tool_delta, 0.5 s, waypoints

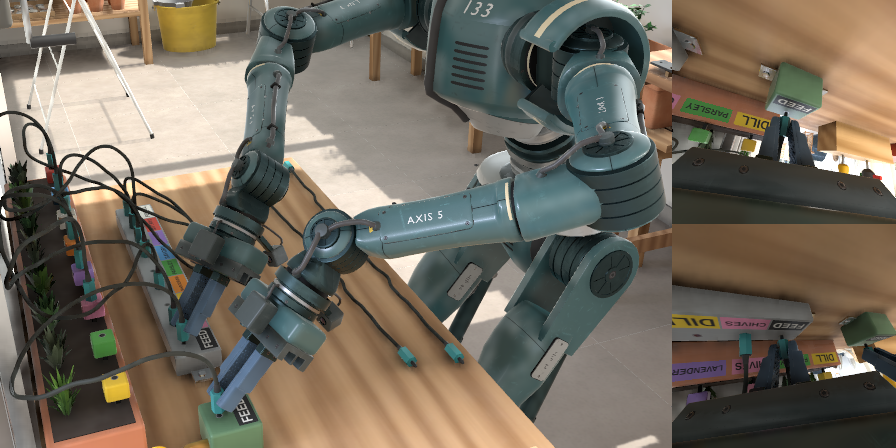R -189 631 933, -43 71 -56, 79 0 -61, 14. L -122 615 770, -59 70 -39, 55 1 -83, 14. Base. Camera 688, 0 46 89, 100 0 0

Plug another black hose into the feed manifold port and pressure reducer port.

R513500511500503500486 L515501513499504499486 B500500500
